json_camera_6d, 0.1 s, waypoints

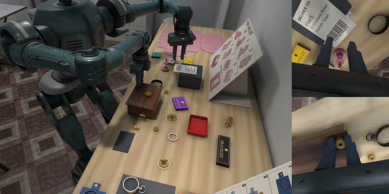R -28 -68 973, -2 77 63, 37 -58 73, 18. L 159 -196 1048, -1 78 63, -98 12 -17, 29. Base. Camera 646, 2 -77 -63
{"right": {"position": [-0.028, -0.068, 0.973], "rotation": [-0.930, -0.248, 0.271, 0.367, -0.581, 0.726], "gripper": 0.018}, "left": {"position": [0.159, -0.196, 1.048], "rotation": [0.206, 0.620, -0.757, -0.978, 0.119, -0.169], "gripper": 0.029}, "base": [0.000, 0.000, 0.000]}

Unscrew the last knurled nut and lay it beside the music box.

{"right": {"position": [-0.027, -0.069, 0.973], "rotation": [-0.927, 0.223, -0.303, -0.376, -0.589, 0.716], "gripper": 0.000}, "left": {"position": [0.159, -0.195, 1.047], "rotation": [0.206, 0.620, -0.757, -0.978, 0.119, -0.169], "gripper": 0.029}, "base": [0.000, 0.001, 0.001]}
